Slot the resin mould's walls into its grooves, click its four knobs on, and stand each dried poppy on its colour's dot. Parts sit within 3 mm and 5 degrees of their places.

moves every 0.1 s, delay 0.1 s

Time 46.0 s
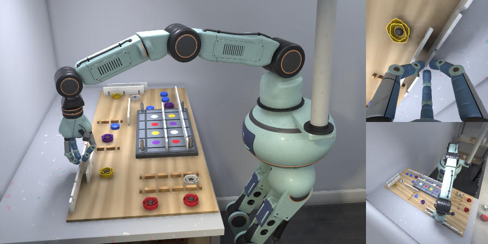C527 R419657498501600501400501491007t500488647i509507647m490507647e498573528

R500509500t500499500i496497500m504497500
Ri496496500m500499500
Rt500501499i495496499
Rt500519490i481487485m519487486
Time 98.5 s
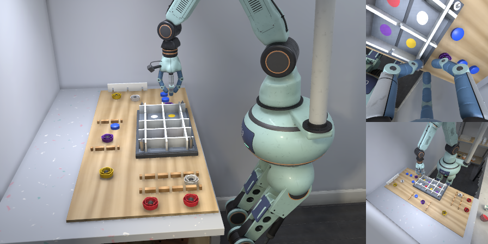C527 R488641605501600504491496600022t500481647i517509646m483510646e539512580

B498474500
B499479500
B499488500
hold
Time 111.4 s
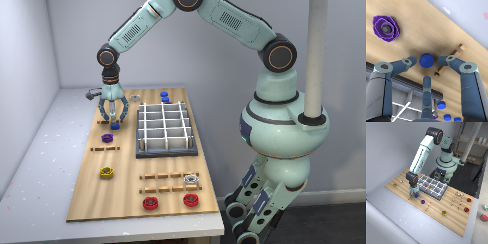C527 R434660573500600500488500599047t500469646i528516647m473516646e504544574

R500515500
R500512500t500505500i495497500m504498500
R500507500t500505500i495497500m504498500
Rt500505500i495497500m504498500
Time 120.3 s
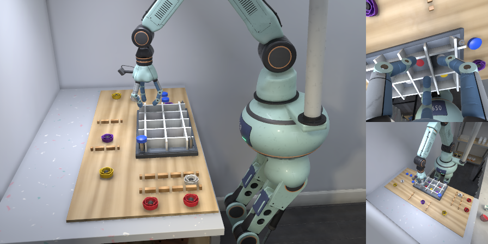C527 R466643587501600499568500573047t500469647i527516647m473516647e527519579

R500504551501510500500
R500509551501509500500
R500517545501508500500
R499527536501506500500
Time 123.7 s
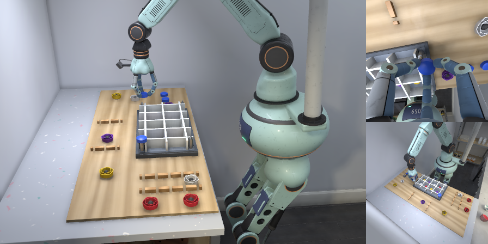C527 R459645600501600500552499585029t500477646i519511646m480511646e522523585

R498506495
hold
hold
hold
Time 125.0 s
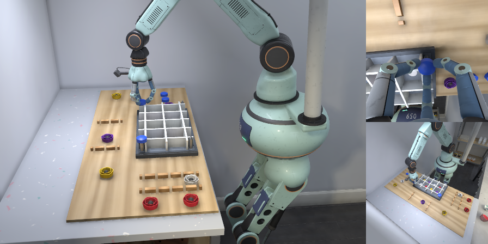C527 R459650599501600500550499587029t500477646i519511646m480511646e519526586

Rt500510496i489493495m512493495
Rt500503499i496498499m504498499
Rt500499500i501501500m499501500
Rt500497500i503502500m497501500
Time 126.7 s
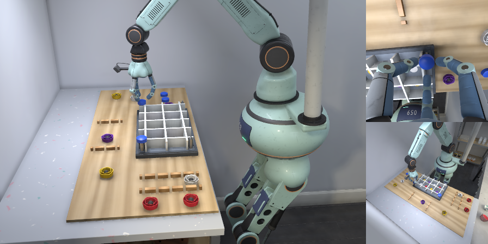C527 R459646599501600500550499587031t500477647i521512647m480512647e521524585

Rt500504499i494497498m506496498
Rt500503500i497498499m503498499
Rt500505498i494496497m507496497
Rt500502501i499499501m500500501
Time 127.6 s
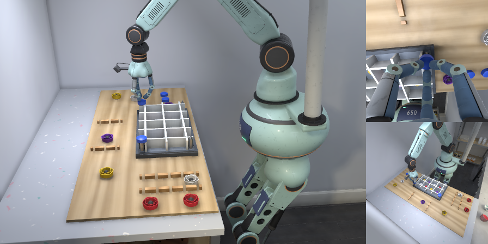C527 R459646599501600500550499587014t500484646i513507646m487507646e521524585

R500506500
R500513500
R500516500
R500519499i500501501
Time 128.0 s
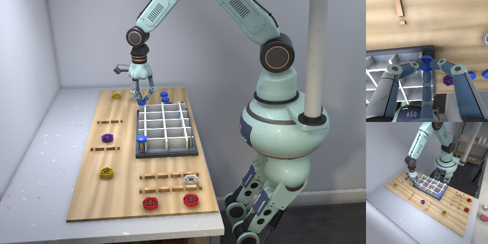C527 R459648599501600500550499587015t500484646i514507645m486508646e520525585

R500519499t500501499m501500500
Rt500506498i494497498m506496498
Ri493496497m508496497
Rt500508497i492496497m509495497
R499516500i491495497
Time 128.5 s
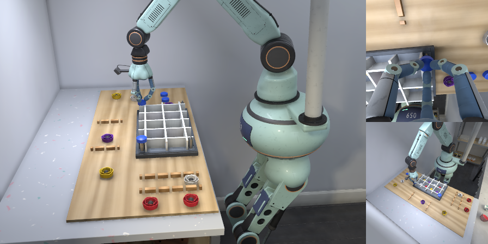C527 R459648599500600500550500587015t500485646i514508645m486508645e519525585

R500506500t500505498i494496498m506496498
R500495502t500496500i502501501m498501501
R504489511500499500500t500484501i513508502m487507502
R509486523t500482502i516509502m484509502
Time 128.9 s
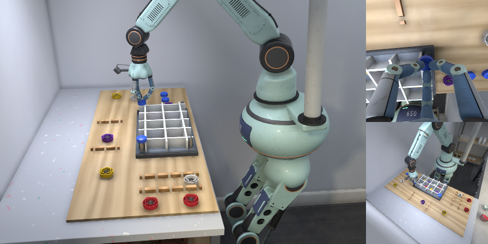C527 R460645602501600500549500587029t500476646i519511646m481511646e521524586

R514489536500498500500
R516495545500497500500i505503500
R517499549500497500500
R518500551500497500500
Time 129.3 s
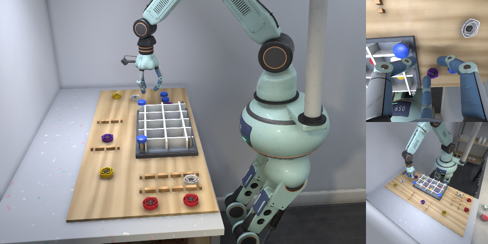C527 R466643619501600499546500589046t500468647i527515647m473516646e525522594

R518500551500497500500
R518501549501497500500
R518506548501497499500
R517512547501497499500
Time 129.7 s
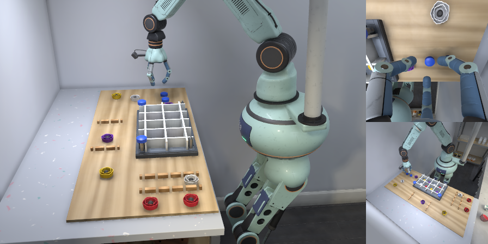C527 R475645643501600499541500591047t500468647i527515647m472516646e528524604

R514522539501498500500
R511530530501498500500
R506530517
R502524506
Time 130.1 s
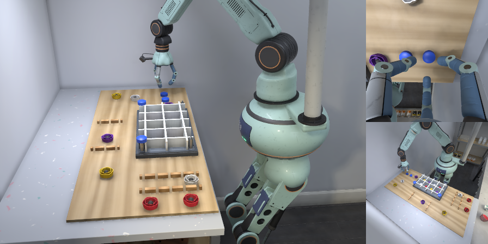C527 R479655654501600499539500592047t500468647i527515647m472516646e525531614

R500512501
hold
R500500500
hold
R500502500
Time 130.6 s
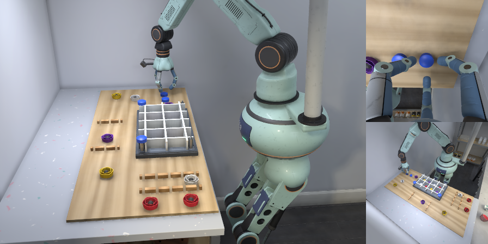C527 R479658654501600500539500592047t500468647i527515647m472516646e524532615

R500507499499500501500
R500513499t500506500i496498500m504498500
R501515500
R500513500t500506500i496498500
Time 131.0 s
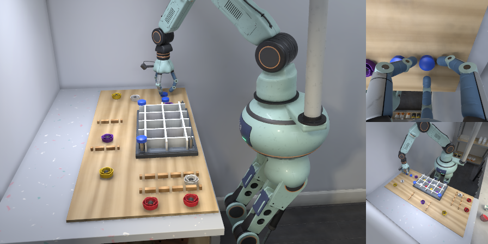C527 R479664654500600499539501592039t500474647i524514647m475514646e522535616

R500507500t500506500i496498500m504498500
Rt500505500i496498500m504498500
Rt500506500i496497500m504498500
Rt500501500i499499500m500499500
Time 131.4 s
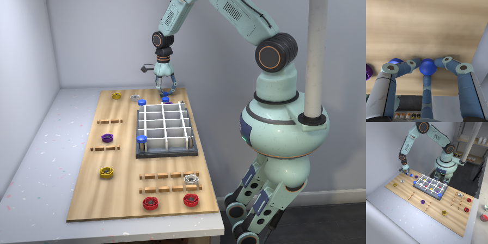C527 R479665654500600499539501592032t500478647i521513647m478513647e522536617

Rt500505497i493496497m506496497
Rt500510495i487492493m512493494
Rt500514493i483490491m517491492
Rm516491493
R500498500t500512495
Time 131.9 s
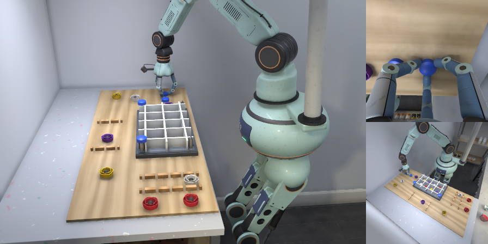C527 R479665654500600499539501592029t500480646i520512646m479512646e522536617

R500486499
R502472496
R506461487500497500500
R510460476500494499500
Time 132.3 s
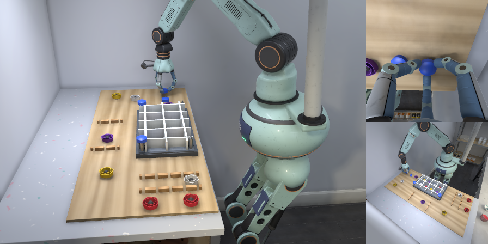C527 R479657653500600499539501592029t500480646i520512646m479512646e526529612

R514467464500492499500
R518479456500490500500
R520490453500489500500
R520496451499489499500
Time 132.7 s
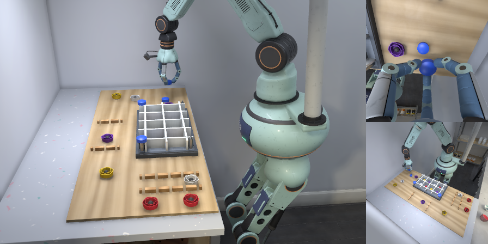C527 R487644634500600500524500597029t500480646i520512646m479512646e535517599

R520500451499489499500
R520501451500489500500
R520501453500489500500
R518502456499490499500
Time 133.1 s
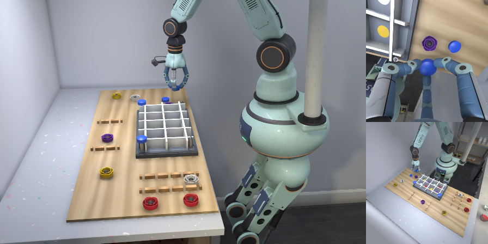C527 R496644613500600501507499600029t500480646i520512646m479512646e541510589

R513505467499493499500
R508507480499496500500
R504505491499498500500
hold
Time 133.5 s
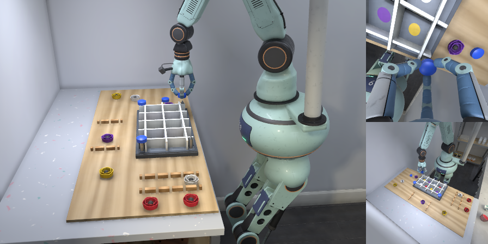C527 R500646603500600500500500600029t500480646i520512646m479512646e543509585

hold
Ri484492493
R500501500
R499503499
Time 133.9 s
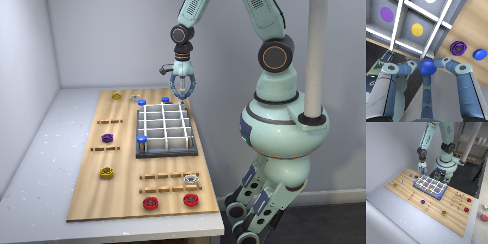C527 R500646603501600500500500600029t500480646i520512646m479512646e543509585

R499506498
R499506499
R500506500
R500506500
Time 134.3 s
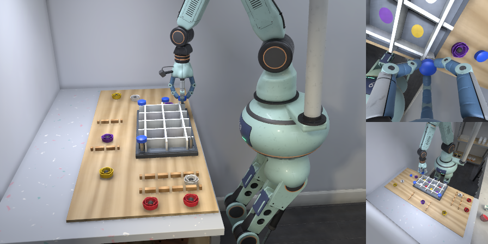C527 R500649602501600500500500600029t500480646i520512646m479512646e540511586

R500506500
R500504500
hold
hold
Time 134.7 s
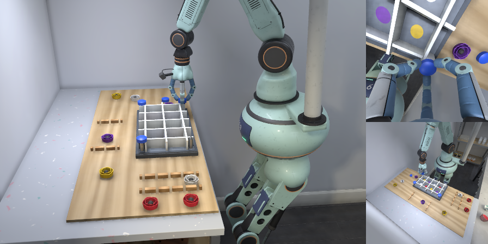C527 R500650602501600500500500600029t500480646i520512646m479512646e539511586

Rt500509497i488493495m512493495
Rt500503499i496498499m504498499
Rt500499500i501501500m499501500
Rt500497500i503502500m497502500
Rt500496500i504502500m496502500
hold
Rt500496500m499500500
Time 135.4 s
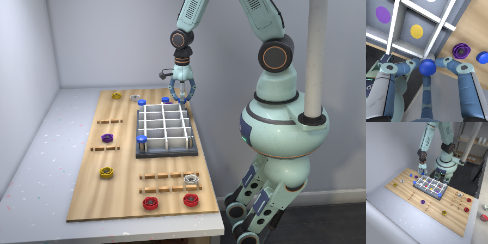C527 R500650602501600500500500600037t500475647i523514646m475514646e539511586

Rt500497500
R500499500t500497500m501500500
R500491501
R501484502m500501500
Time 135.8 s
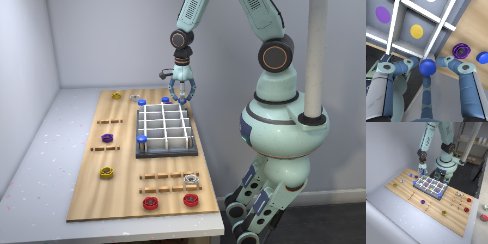C527 R500650602501600500500500600041t500472647i525514647m475514646e540511586

R501488501
R500496500500500499500
hold
Rt500506500i495497500m505497500
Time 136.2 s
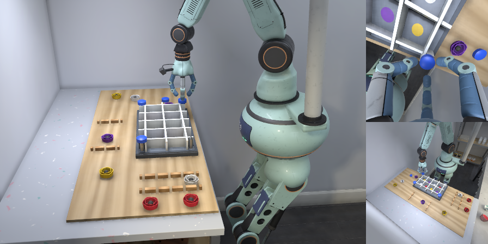C527 R500646603501600500499500600041t500471647i525514647m475515646e543509585

Rt500512500i490494500m510494500
Rt500512500i490494500m510494500
Rt500502499i497498499m503498499
Rt500506497i491495496m508495496
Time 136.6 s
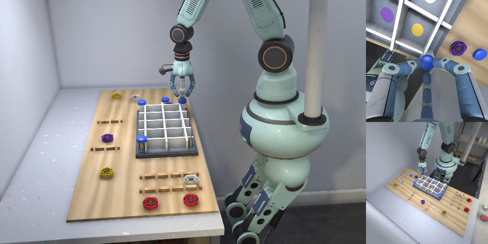C527 R500646603501600500500500600020t500482646i516509647m484509646e543509585

Rt500502499i497498499m502499499
Rt500507498i492495497m507496497
Rt500509497i490494495m511494495
Rt500510496i488493493m512493494
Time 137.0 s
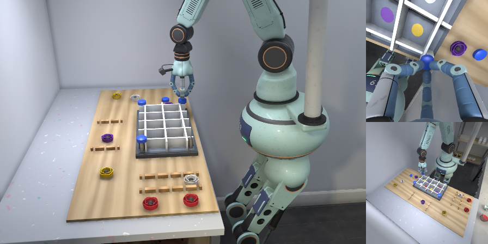C527 R500646603501600500500500600009t500487644i510506644m489507644e543509585

Rt500495503i506503504m495503504
Rt500493504m493504505
hold
hold
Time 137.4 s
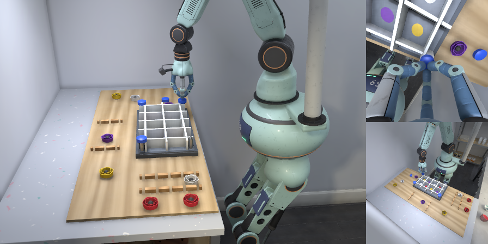C527 R500646603501600500500500600013t500485646i512507646m487507646e543509585

R500506500i501501500
R500513500
R500516500
R500518500
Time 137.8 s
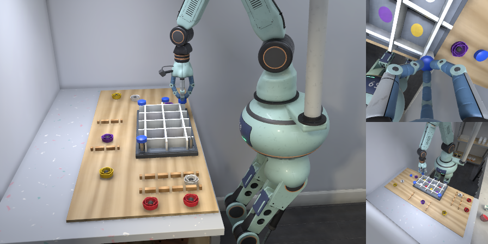C527 R500648603501600500500500600015t500484647i513507645m486507645e541510586

R500519500
Rt500506498i496499499m505499499
Ri495498499
Rt500507498m505498499
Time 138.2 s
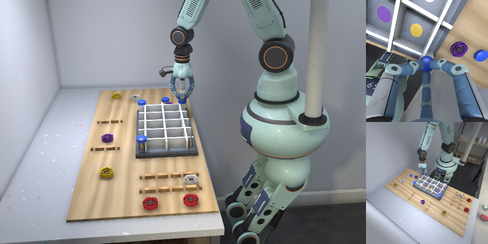C527 R500648603501600500500500600016t500483646i514507644m486507644e540510586

R500516500t500506498i495498499
R500506500t500504498i497499500m504499500
R500495501t500496500i504503502m497503502
R496489509500499500500t500485500i513508502m488508502
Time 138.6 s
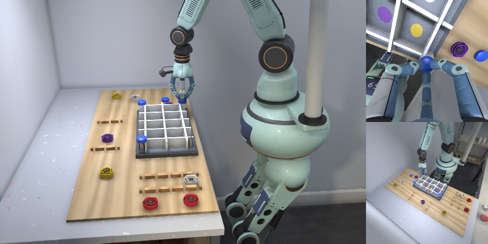C527 R500647603501600500500500600014t500485645i513507645m487507645e541510585

R490486519500498501500i514509502m486508502
R484490529500497500500i510506501
R479495538500497500500t500496500
R477499543500496500500
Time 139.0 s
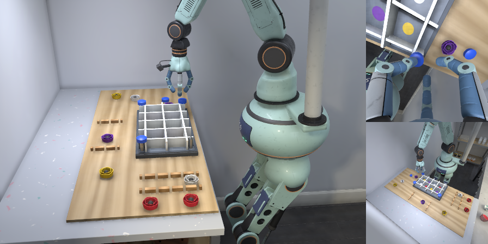C527 R495643612501600499496501600045t500469646i526515647m474515647e540511590

R478502543501496500500
R479507541501496500500
R480514539501496500500
R484524531
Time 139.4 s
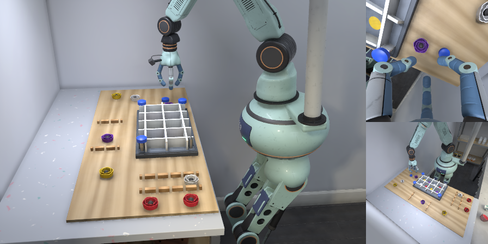C527 R485645631501600499490501600047t500468646i527516647m473515647e532519600

R489530521501498501500
R494527510
R498520503
R500511500
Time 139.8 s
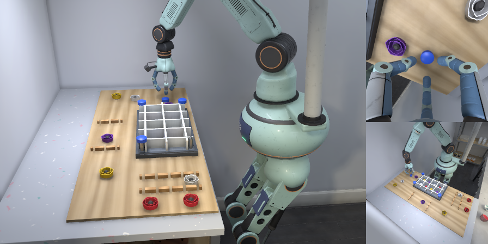C527 R481657639501600500488500599047t500468646i527516647m473515647e525527606

hold
hold
hold
R500507499
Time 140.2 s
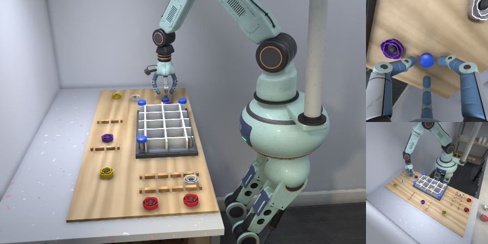C527 R481658639500600500488500599047t500468646i527516647m473515647e525527606

R500514500499500500500t500504500i495497500m505498500
R500516500
R500513500t500504500i495497500m505498500
Rt500504500i495497500m505497500
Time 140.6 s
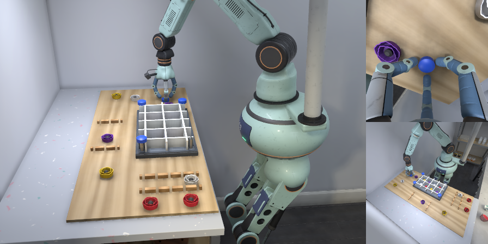C527 R481665638501600499488501599036t500473646i522513647m478513647e522531608

R500502500t500504500i495497500m504497500
Rt500504500i495497500m505497500
Rt500501500i498499499m502499499
Rt500505498i492496496m508496496
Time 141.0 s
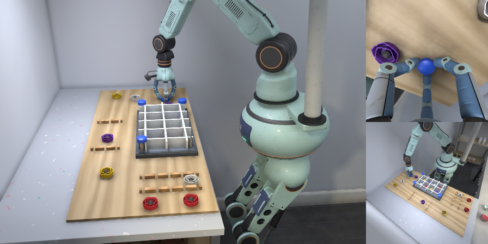C527 R481665638500600499488501599032t500475647i520511648m479512647e522531609

Rt500510496i486492493m514492493
Rt500513494i483490491m517490491
hold
R500498500m516491492
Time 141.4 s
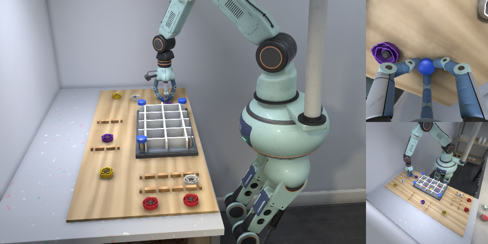C527 R481665638500600499488501599029t500476646i519511646m481511646e522531609

R501486499t500512495
R502472495
R504462486500499500500
R506460475500497499500
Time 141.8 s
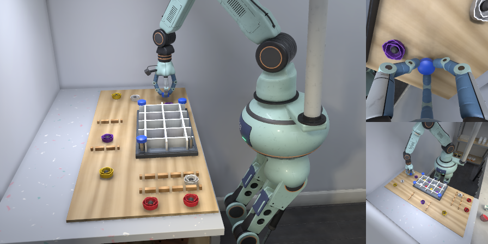C527 R482654636500600499487501599029t500476646i519511646m481511646e527524604

R508468463500496499500
R510479454500495500500
R512490450500495500500
R512497448499495500500
